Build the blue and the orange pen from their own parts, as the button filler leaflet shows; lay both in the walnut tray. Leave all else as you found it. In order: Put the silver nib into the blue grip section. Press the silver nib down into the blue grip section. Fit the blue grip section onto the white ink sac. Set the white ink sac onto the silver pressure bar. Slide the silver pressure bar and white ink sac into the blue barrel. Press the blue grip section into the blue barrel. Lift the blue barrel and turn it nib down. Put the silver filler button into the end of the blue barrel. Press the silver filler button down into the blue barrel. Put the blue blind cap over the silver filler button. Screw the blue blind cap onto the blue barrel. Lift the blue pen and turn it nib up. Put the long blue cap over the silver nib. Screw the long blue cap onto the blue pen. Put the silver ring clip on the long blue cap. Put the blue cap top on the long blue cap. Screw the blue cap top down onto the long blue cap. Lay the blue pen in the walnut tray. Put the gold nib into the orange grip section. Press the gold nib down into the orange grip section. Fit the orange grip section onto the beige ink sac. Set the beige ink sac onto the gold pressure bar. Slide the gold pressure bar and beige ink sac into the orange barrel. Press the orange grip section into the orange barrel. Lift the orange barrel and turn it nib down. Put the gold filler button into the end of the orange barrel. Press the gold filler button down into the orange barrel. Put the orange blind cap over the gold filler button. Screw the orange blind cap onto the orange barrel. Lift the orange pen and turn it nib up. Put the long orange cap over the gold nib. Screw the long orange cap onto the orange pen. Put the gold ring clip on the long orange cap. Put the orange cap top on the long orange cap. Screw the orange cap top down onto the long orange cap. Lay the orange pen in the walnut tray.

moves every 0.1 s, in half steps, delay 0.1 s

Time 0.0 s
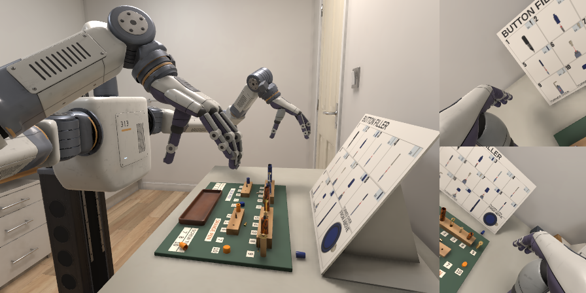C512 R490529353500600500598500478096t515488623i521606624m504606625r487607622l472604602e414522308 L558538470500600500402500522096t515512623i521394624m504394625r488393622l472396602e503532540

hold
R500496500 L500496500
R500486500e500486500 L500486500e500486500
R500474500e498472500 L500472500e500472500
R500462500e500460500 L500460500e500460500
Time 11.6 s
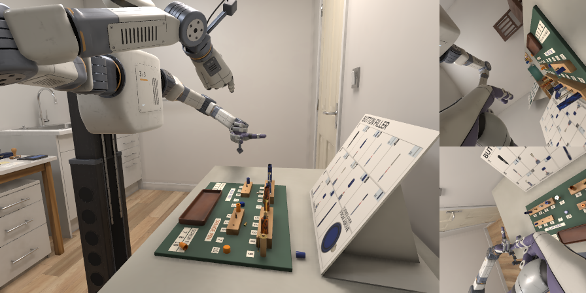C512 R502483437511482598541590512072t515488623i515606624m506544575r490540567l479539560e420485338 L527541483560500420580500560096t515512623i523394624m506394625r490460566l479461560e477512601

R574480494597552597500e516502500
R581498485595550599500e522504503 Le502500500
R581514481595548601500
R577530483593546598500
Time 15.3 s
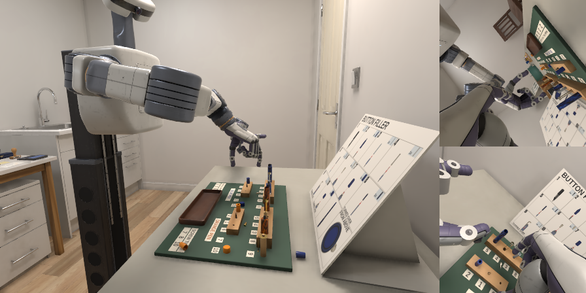C512 R519561453500600500599500484041t515508625i516583626m506544575r490540567l479539560e478505375 L527541483560500420580500560096t515512623i523394624m506394625r490460566l479461560e478512601

R501562508500512500500t500511500i500488500
R500542502500506498500t500510500i500488500
R500522500t500509500i500488500
R500508500t500509500i500488500
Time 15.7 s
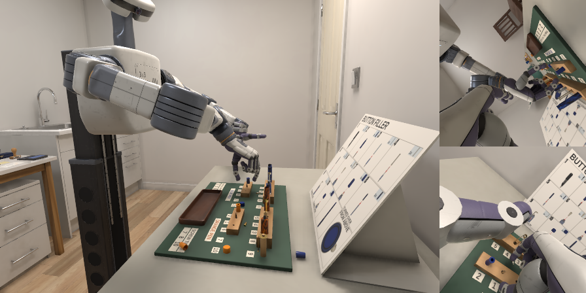C512 R519571454500600500598500478023t515519625i516571626m506543575r490540567l479539560e478510378 L527541483560500420580500560096t515512623i523394624m506394625r490460566l479461560e478512601

R500502500t500510500i500494500
Rt500505500
Rt501512497i502487496m500500498r500501498l500500499
Rt500504500i500498500m500500499r500501500l501500500
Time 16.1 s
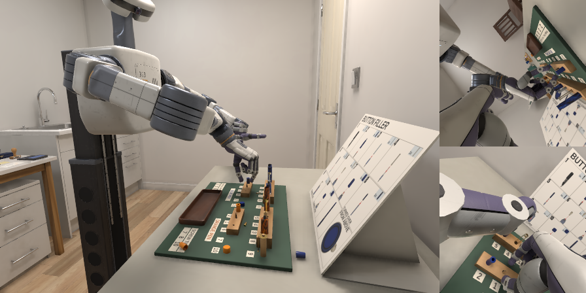C512 R519571454500600500598500479010t515529625i516563626m506543575r490540566l479539560e478511378 L527541483560500420580500560096t515512623i523394624m506394625r490460566l479461560e478512601

Rt501512496i502488496m500500499r500500499l500500499
Rt502522491i503480490m500500497r500500497l500500497
Rt499498501i499505501m500500501r500500501l500500501
Rr500500501l500500501
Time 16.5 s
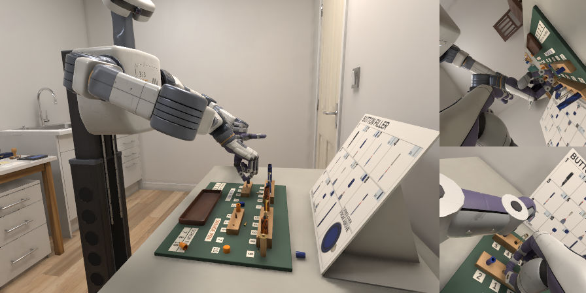C512 R519571454500600500598500479000t516541621i519550622m506544572r490540564l478539558e478511378 L527541483560500420580500560096t515512623i523394624m506394625r490460566l479461560e478512601

hold
hold
R500506500
R500512500
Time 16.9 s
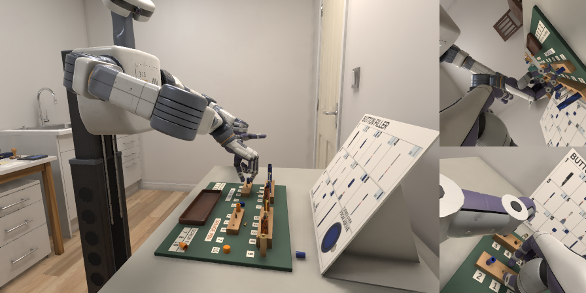C512 R519571454500600500598500479004t515533624i516561625m506544574r490540566l478539559e478511378 L527541483560500420580500560096t515512623i523394624m506394625r490460566l479461560e478512601

R500518500
R500518500
R500514500
R500510500
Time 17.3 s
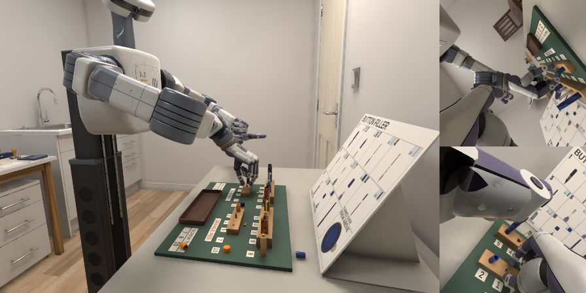C512 R519575454500600500598500479004t515533624i516561625m506544574r490540566l478539559e477513378 L527541483560500420580500560096t515512623i523394624m506394625r490460566l479461560e478512601

hold
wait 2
Rt500505500i499501500
hold
Rt500505500
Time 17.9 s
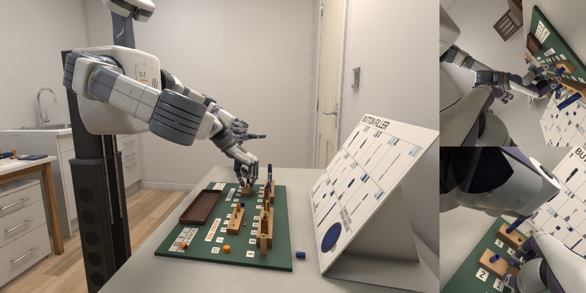C512 R519575454500600500598500479004t515534624i516561625m506544574r490540566l478539559e477513378 L527541483560500420580500560096t515512623i523394624m506394625r490460566l479461560e478512601

Rt500501500
Rt501503499i501497500m500500498r500500499l501500499
Rm500500497r500500498l501500498
Ri500497499
Rm500500498r500501498
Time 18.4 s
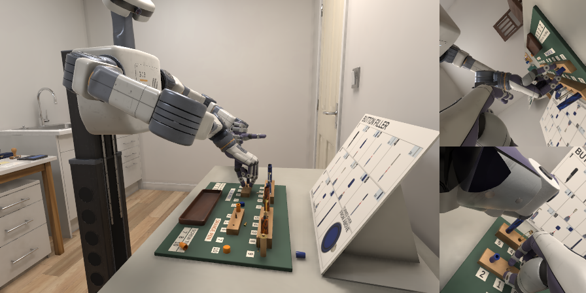C512 R519575454500600500598500479002t515536625i516561626m506544572r490540565l479539558e477513378 L527541483560500420580500560096t515512623i523394624m506394625r490460566l479461560e478512601

Rl500501499
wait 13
R502500500
hold
hold
R500500500
hold
hold
hold
hold
hold
hold
hold
hold
hold
hold
hold
hold
Rt500503499i500498500
Rt500501499i500499500m500500501r500500501l500499501
Rt500498499m500500502r500500502l500499502
Rt500497500l500499503
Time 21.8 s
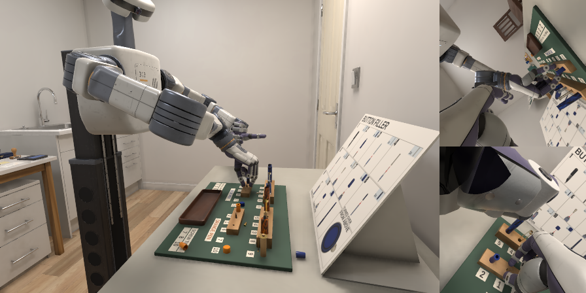C512 R519575454500600500598500479002t515536624i515561625m506544571r490541564l478540557e477513378 L527541483560500420580500560096t515512623i523394624m506394625r490460566l479461560e478512601

Rm500500502r500500502
R500500500r500499501
hold
R500498500m500500501
R500492500
R500488500e506488503
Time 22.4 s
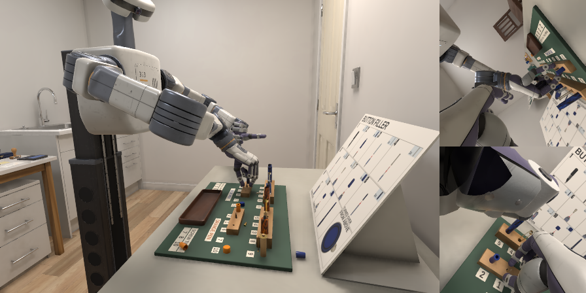C512 R519575454500600500598500479005t515533624i515561625m506544574r490540566l478539560e477513378 L527541483560500420580500560096t515512623i523394624m506394625r490460566l479461560e478512601

R500488500
R500490500
hold
hold
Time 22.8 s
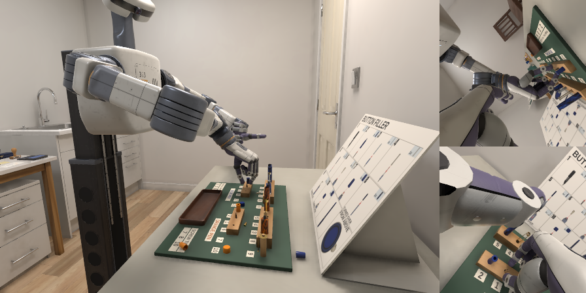C512 R519573454500600500598500479005t515532624i516560625m506544574r490540566l478539560e478511378 L527541483560500420580500560096t515512623i523394624m506394625r490460566l479461560e478512601

hold
R500508500
R500514500
R500516500
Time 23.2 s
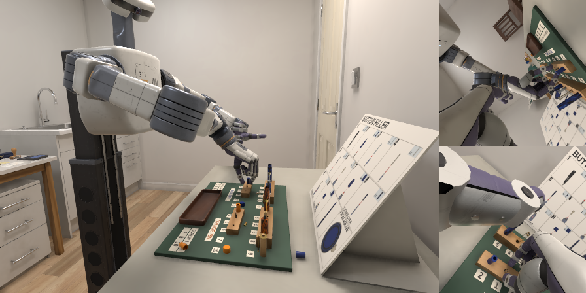C512 R519574454500600500598500479005t515532624i516560625m506544574r490540566l478539560e478512378 L527541483560500420580500560096t515512623i523394624m506394625r490460566l479461560e478512601

R500512500
hold
Ri500500501
hold
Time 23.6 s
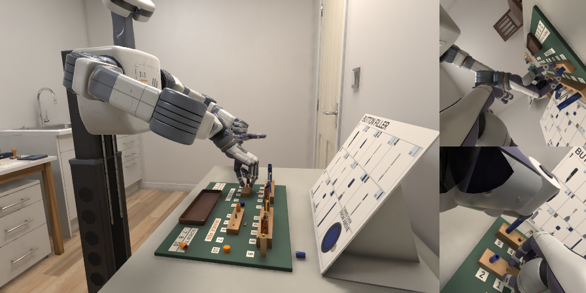C512 R519575454501600500598500479005t515533624i515561625m506544574r490540566l478539560e477513378 L527541483560500420580500560096t515512623i523394624m506394625r490460566l479461560e478512601

R500502500
Rt500505500i500499500
hold
Rt500505500
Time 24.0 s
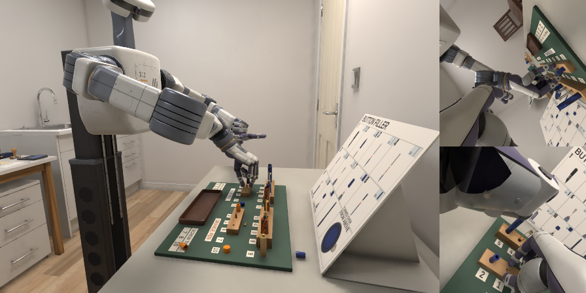C512 R519575454501600500598499479002t515535625i515560626m506544574r490540566l478539560e477513378 L527541483560500420580500560096t515512623i523394624m506394625r490460566l479461560e478512601

Rt501502499i501496499
Rt501503499i501494499m500500498r500501499l501500498
Rm500500497r500501498
Rm500500497
Rm500500498r500500498l500501498
hold
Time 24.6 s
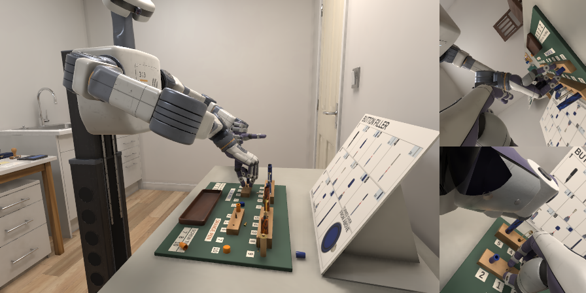C512 R519575454501600500598499479002t515535625i516560626m506544571r490541564l479539558e477513378 L527541483560500420580500560096t515512623i523394624m506394625r490460566l479461560e478512601

R500504502500500502500
hold
hold
R498502500
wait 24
Rt500503499i500496498
Rt500501499i500498498m500500501r500500501l500500501
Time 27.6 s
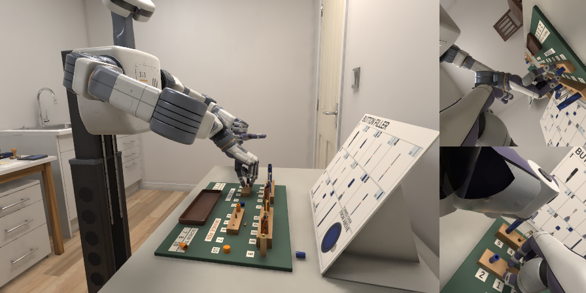C512 R519575454500600500598500479002t515535625i516560626m506544571r490541563l479540557e477513378 L527541483560500420580500560096t515512623i523394624m506394625r490460566l479461560e478512601

R500500500t500499499i500500499m500500502r500500502l500500502
R500500500t500498500i500501500
Rt500498500m500500502r500500502
Rl500500501
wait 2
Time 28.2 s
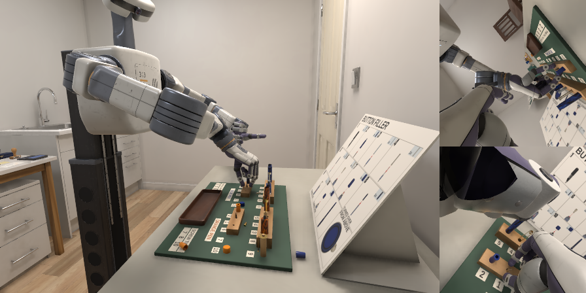C512 R519575454500600500598500479005t515533624i516561626m507544574r490541566l478540559e477513378 L527541483560500420580500560096t515512623i523394624m506394625r490460566l479461560e478512601

R500496500l501499501
R500490500i500500499
R500488500
R500488500
hold
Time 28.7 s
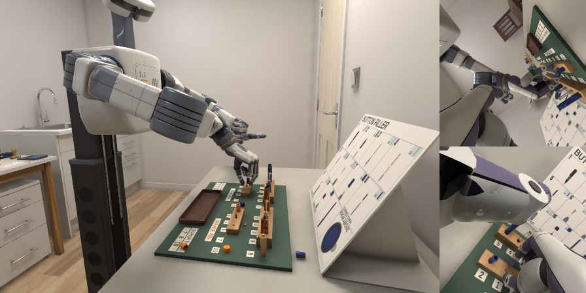C512 R519573454500600500598500479005t515533624i516560625m507544574r490540566l479539560e477512378 L527541483560500420580500560096t515512623i523394624m506394625r490460566l479461560e478512601

Ri500500501
hold
hold
R500506500
R500512500
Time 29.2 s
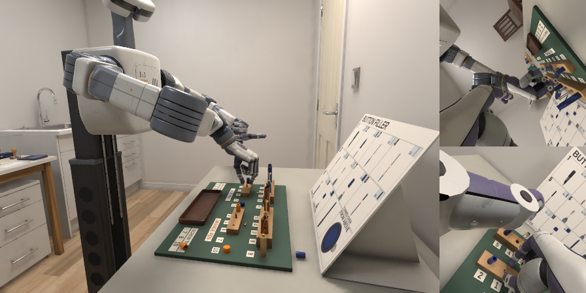C512 R519573454500600500598500479005t515533624i516561626m507544574r490540566l479539560e477512378 L527541483560500420580500560096t515512623i523394624m506394625r490460566l479461560e478512601

R500514500
R500512500
hold
hold
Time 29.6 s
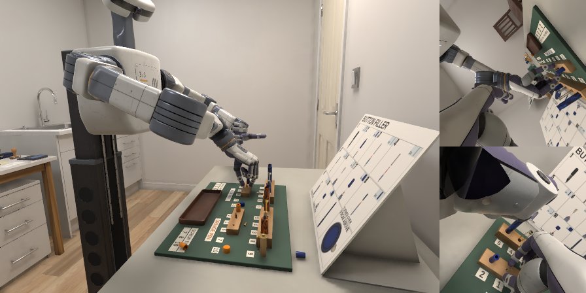C512 R519575454500600500598500479005t515533624i516561626m507544574r490540566l479539560e477513378 L527541483560500420580500560096t515512623i523394624m506394625r490460566l479461560e478512601

hold
Rt500504500i500499500
hold
Rt500504500
Rt500501500i500497499
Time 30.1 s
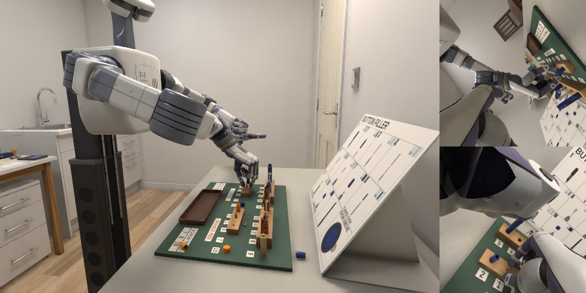C512 R519575454500600500598500479003t515535624i516561626m507544574r490540566l479539560e477513378 L527541483560500420580500560096t515512623i523394624m506394625r490460566l479461560e478512601

Rt500502499i500495499m500500499r500500499l500500498
Rm500500498r500500498
Rm500500497r500500497l500500498
Rl500501498
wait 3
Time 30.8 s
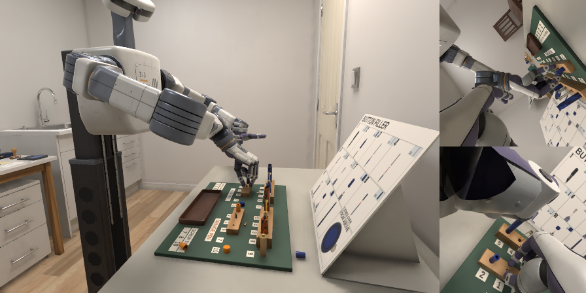C512 R519575454500600500598500479002t515536624i515560626m507544571r490540563l479540557e477513378 L527541483560500420580500560096t515512623i523394624m506394625r490460566l479461560e478512601

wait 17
R498500500
hold
Rm500500499
hold
hold
R500500500
hold
hold
hold
Ri501496499
Rt500499500i500498499m500500502r500500501l500500501
Rt500497500i500500499r500500502l500500502
hold
Ri500501500m500500502r500500502
Rl500499501
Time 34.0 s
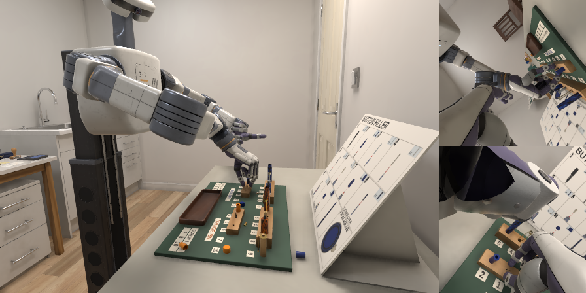C512 R519575454500600500598500479004t515534624i515561625m507544572r490540564l478540558e477513378 L527541483560500420580500560096t515512623i523394624m506394625r490460566l479461560e478512601

hold
hold
R500496500
R500490500
R500488500
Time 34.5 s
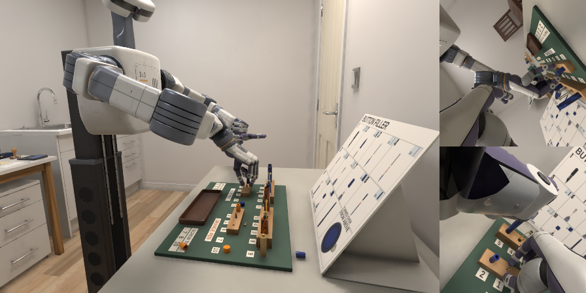C512 R519575454500600500598500479005t515533624i515561626m507544574r490540566l478539559e477513378 L527541483560500420580500560096t515512623i523394624m506394625r490460566l479461560e478512601

R500488500e504488501
hold
hold
hold
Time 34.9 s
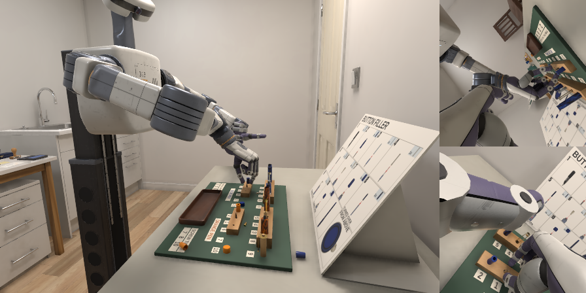C512 R519573454500600500598500479005t515533624i515561626m507544574r490540566l478539559e478511378 L527541483560500420580500560096t515512623i523394624m506394625r490460566l479461560e478512601

R500500500
R500498500
R500494500
R502486500500498500500
R502472502498484498500
R503462507499466496500
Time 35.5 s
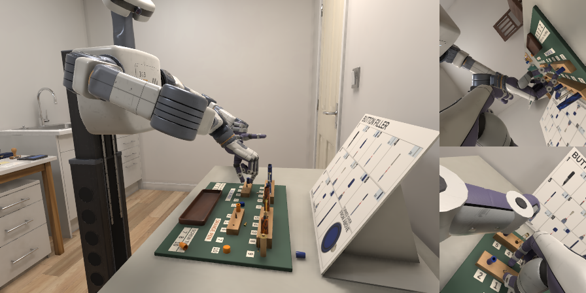C512 R519571454500600500598500479005t515533624i515561626m507544574r490540566l478539559e478511378 L527541483560500420580500560096t515512623i523394624m506394625r490460566l479461560e478512601

R504462517499442496500e491456466
R503468525499422494500e487450464
R504482531499420492500
R503496533501428492500
